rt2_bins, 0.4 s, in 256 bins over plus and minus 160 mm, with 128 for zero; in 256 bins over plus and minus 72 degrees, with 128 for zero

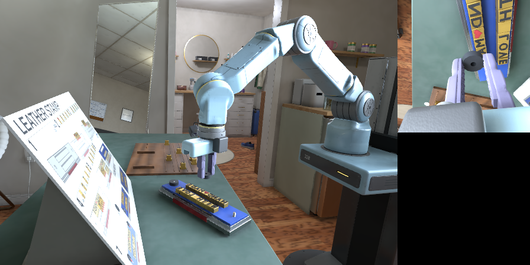R 665 192 84, -1 -1 -100, 88 47 -1, 23. Base. Camera 845 767 312, -24 -95 -21, -97 24 4

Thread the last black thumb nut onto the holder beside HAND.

0 111 192 128 129 128 192 255 128 128 128
